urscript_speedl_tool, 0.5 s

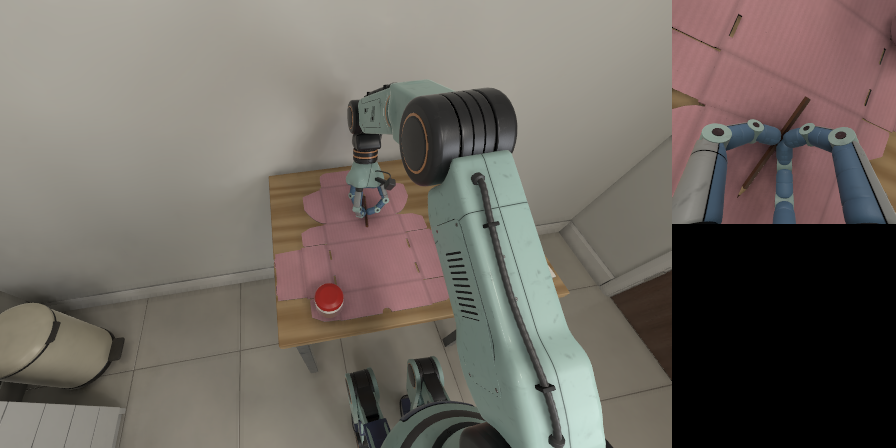R 76 625 453, 3 90 -44, -100 -1 -8, 2, tips 0 -13 131, 5 5 133, -6 4 132. Base. Head -10 56. Camera 635, 0 83 56, 100 0 0

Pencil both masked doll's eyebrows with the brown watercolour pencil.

speedl(in_tool([0.149, 0.055, -0.132, 0.00, -0.26, 0.05]), a=5)
rq_move(255)
set_thumb([0.000, 0.004, -0.004])
set_index([-0.008, -0.004, -0.007])
set_middle([0.005, -0.003, -0.007])
set_base([0.000, 0.000, 0.000])
set_head([0.00, 0.00])
